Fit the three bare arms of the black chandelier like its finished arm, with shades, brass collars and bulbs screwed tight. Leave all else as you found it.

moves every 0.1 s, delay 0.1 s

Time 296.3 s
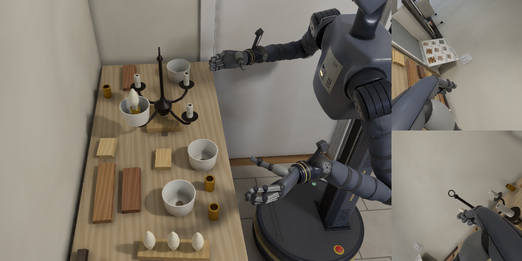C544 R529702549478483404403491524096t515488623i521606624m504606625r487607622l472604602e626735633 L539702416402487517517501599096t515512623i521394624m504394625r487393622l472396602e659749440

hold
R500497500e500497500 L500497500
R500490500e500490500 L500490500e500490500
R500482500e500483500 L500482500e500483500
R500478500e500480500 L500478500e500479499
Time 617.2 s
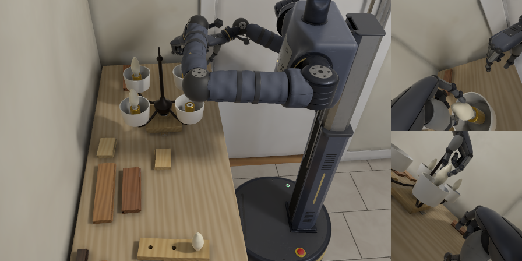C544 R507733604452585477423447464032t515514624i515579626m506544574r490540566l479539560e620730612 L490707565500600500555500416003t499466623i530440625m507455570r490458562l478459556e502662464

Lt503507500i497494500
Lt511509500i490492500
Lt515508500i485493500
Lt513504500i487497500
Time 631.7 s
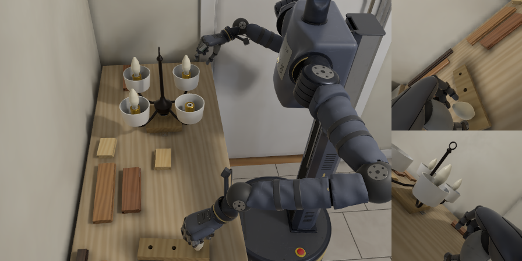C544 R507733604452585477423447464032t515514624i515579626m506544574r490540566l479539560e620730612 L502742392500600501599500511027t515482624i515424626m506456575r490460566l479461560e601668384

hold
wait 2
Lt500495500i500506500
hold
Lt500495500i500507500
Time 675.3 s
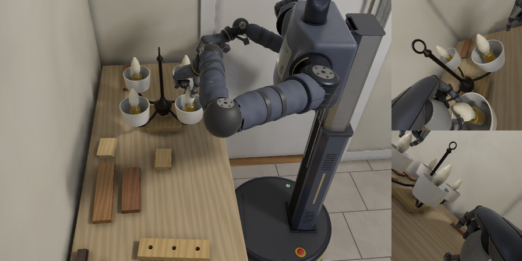C544 R507733604452585477423447464032t515514624i515579626m506544574r490540566l479539560e620730612 L494707516500600500577500436011t507472624i522437626m507455570r490458561l479459556e516652419

Lt502480497
Lt503480497i497519494
Lt494498499i503502499
Lt492500499i504499499
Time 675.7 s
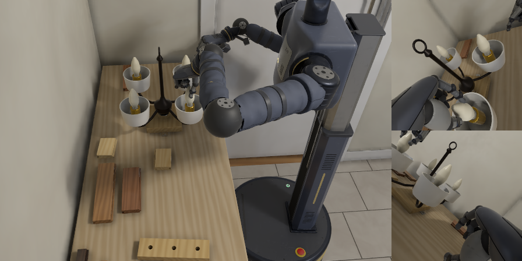C544 R507733604452585477423447464032t515514624i515579626m506544574r490540566l479539560e620730612 L494707516500600500577500437006t504470625i529441626m507455570r490458561l479459556e516652419

Lt493501499i503497500
Lt501505500i498494500
Lt509508500i491492500
L501500500t515508500i485492500
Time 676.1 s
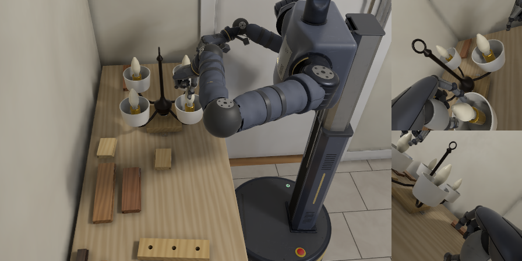C544 R506733604452585477423447464032t515514624i515579626m506544574r490540566l479539560e620730612 L494708516501600500577499436011t498472624i530437626m507455570r490458561l479459556e516652419

Lt514505500i487496500
Lt509497499i492503499
Lt504488498i498513498
Lt502482496i501518496
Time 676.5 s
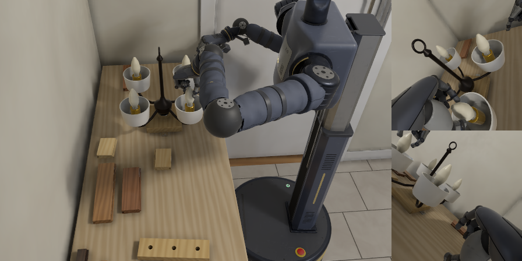C544 R507733604452585477423447464032t515514624i515579626m506544574r490540566l479539560e620730612 L494708516500600500577499436017t514476624i516434625m507455570r490458561l479459556e516653419

Lt498483496i502517495
Li503517495
Lt498483496i504517495
Lt498482496i505517495
Lt497481496i505518494
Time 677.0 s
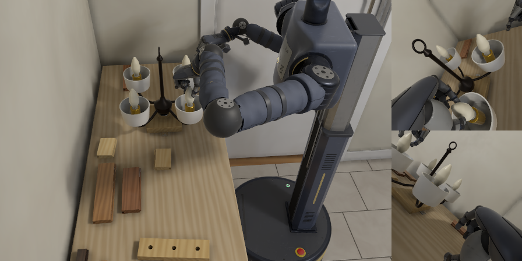C544 R507733604452585477423447464032t515514624i515579626m506544574r490540566l479539560e620730612 L494708516500600500577500437013t513474624i518436626m507455570r490458561l479459556e516652419

Lt496480496i504519494
Lt496480496i502519494
Lt497479496i500519494
Li498518494
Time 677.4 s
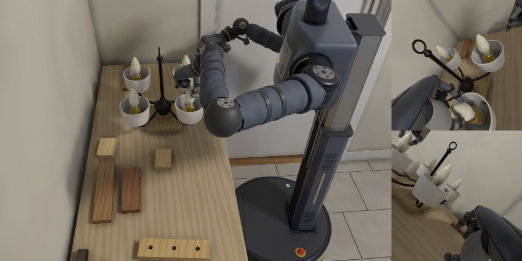C544 R507733604452585477423447464032t515514624i515579626m506544574r490540566l479539560e620730612 L494707516500600500577500437010t509472625i526440626m507455570r490458561l479459556e516652419

Lt501484498i498514496
Lt496490499i500506499
Lt490497498i504498500
Lt488499498i504496500
